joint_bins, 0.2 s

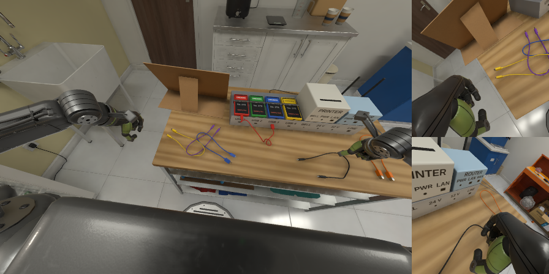R joints 31 89 -51 109 46 -65 103, 411 -521 103, 12 12 -99, 43 -90 -6, 16, tips 17 25 106, 17 68 108, 6 43 74, -10 40 66, -21 39 59. L joints 53 85 -60 135 63 -70 52, 355 309 161, -18 1 -98, -98 3 18, 9, tips 18 -29 107, 18 -64 108, 6 -43 74, -10 -40 66, -21 -39 60. Torso joints 468. Base. Head 7 57. Camera 91 8 603, 54 7 -84, 12 -99 0

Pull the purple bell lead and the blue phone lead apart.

136 116 136 144 132 102 122 40 127 125 128 129 126 127 128 128 128 128 128 128 128 128 128 131 103 127 116 135 113 95 24 128 128 128 128 128 128 128 128 128 128 128 128 128 128 128 128 128 128 128 128 128
